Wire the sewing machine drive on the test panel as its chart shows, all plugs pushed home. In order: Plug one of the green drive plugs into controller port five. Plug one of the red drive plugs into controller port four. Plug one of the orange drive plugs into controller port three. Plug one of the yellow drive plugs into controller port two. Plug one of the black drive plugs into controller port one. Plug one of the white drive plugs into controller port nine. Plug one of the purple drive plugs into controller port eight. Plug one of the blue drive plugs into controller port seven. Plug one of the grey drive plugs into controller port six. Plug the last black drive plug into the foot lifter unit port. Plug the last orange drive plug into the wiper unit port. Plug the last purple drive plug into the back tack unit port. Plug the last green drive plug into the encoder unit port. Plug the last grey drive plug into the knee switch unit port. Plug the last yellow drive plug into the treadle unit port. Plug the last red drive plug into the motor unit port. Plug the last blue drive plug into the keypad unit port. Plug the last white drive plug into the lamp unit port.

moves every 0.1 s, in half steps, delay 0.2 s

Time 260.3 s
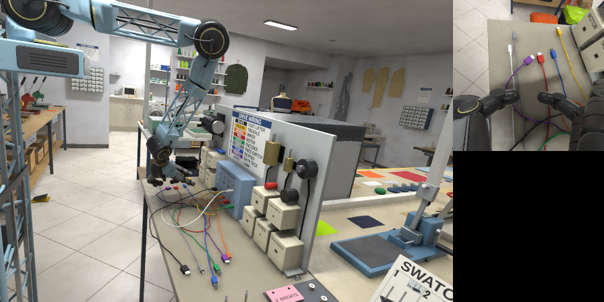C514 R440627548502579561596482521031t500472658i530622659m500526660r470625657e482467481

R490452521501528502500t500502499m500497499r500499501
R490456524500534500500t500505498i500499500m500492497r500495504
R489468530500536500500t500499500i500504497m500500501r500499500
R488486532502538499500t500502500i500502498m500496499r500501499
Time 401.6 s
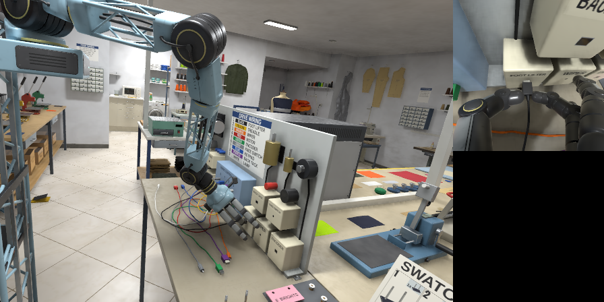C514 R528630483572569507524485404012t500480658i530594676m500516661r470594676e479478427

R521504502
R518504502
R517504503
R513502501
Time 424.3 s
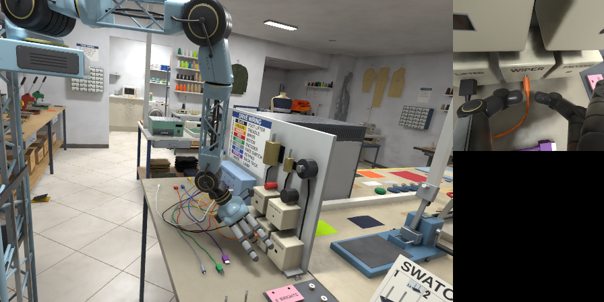C514 R537632459563578504523486404019t500478658i530625657m500520660r470623659e482465438

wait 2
R500502500t500503500m500497500r500502498
R499502498t500505500m500495500
R499502498m500495500
Rt500504500m500495500
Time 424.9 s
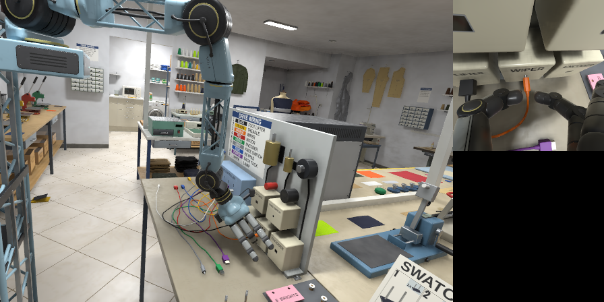C514 R537632459562578504523486404018t500478658i530625657m500520660r470623659e482465439

Rt500501500m500495500
R503500500t500498500m500495500
R504500499m500495500
R506498498m500495500
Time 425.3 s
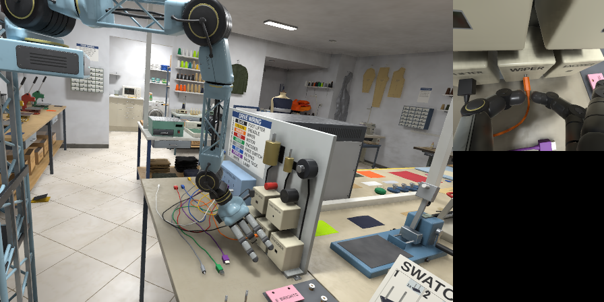C514 R537633459562578504523486404008t500482658i530625657m500514660r470622659e482465439

R507496500t500504498m500495497r500502498
R511496502t500512494i500496503m500485490r500499501
R514496502t500519489i500493506m500477482r500495504
R514496502t500520488i500492507m500473479r500492506
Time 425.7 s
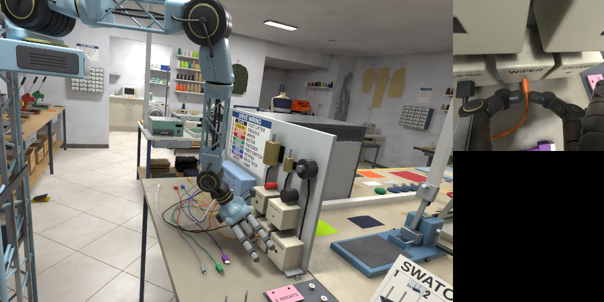C514 R538632458562578504523486404006t500480659i530625657m500509660r470622660e482465438

R518494502t500521487i500492506r500491507
R521496502i500492506r500492506
R521498502i500492506r500492505
R523500501i500492505m500472479r500495504
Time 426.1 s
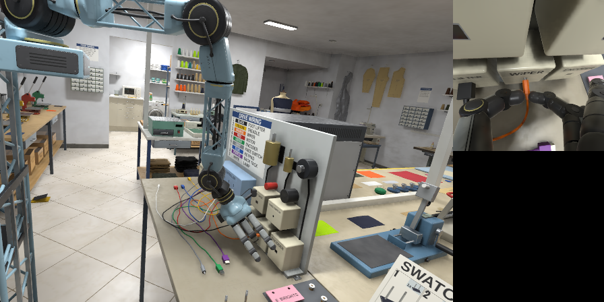C514 R539632459561579504523487404006t500481658i530617664m500510660r470614665e482465439

R517502500i500492505r500496503
R516502499i500496502r500495503
Ri500495503r500498501
R513500498i500495503r500501499
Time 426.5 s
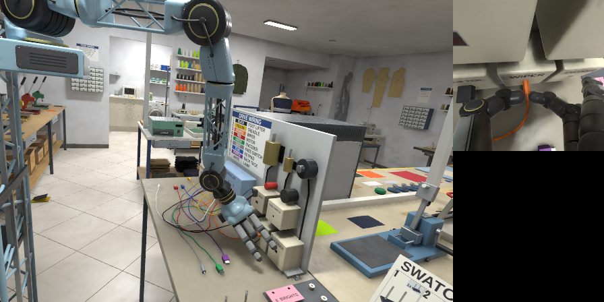C514 R540632459562579504524487404005t500482658i530606671m500510660r470608670e482465439

R508498497r500499500
R505498497
R502498496r500496502
R502500496r500495502
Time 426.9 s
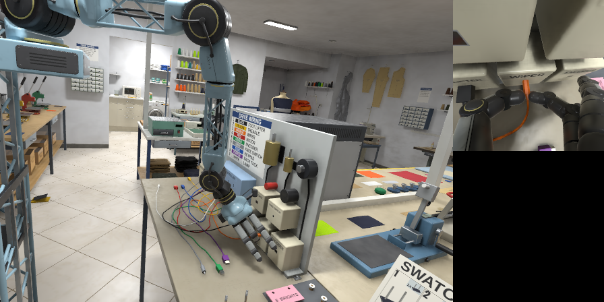C514 R540632459562579504524486404005t500482658i530601674m500510660r470606671e482465439

hold
R502500496t500521487r500495502
Rm500471478r500495502
hold
hold
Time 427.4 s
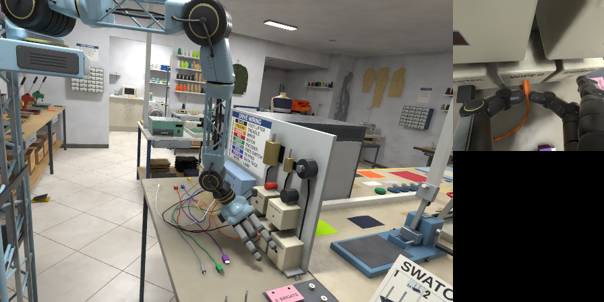C514 R540632459562579504523486404005t500482659i530600674m500510661r470597675e483465439

Rt500519489i500502499m500475481r500502499
Rt500508495i500511493m500490491r500513493
Rt500496499i500518488m500508498r500521488
Rt500490500m500516499r500523486
Rt500488501i500513490m500518500r500519486
Rt500491500i500509492m500512501
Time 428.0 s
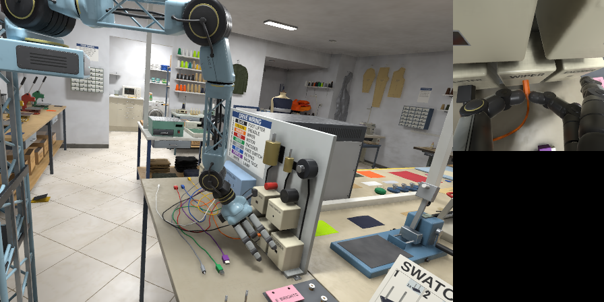C514 R540632459562579504523486404006t500482658i530609669m500511660r470605671e482465439

Rt500496500i500507494m500504501
Rt500500499r500503497
Rr500503497
Rm500499500r500503497
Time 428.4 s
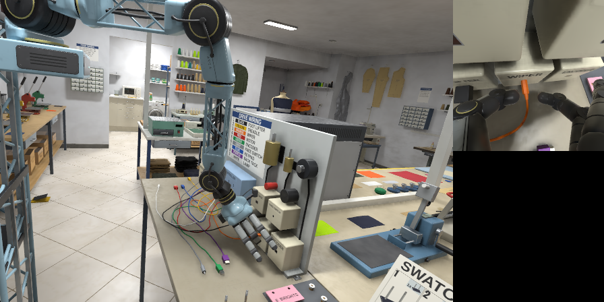C514 R540632459562578504523486404032t500471658i530623658m500527660r470620661e482465439

Rr500503497
Rr500503497
Rr500503497
hold
R496492501r500505496
R490480500
R477466494500504500500
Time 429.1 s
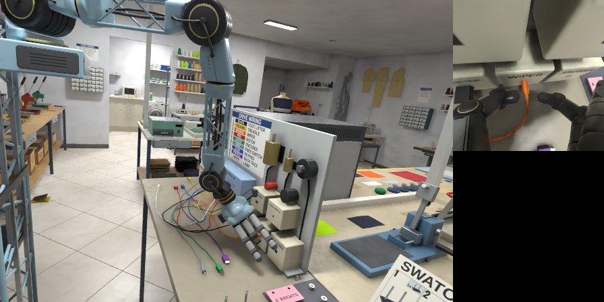C514 R540632459562578504523486404030t500472658i530625657m500526660r470616665e482465439

R461460486500510500500r500505496
R445460477500520500500r500504496
R435462470500530497500e499464508
R432470469500536497500r500504496
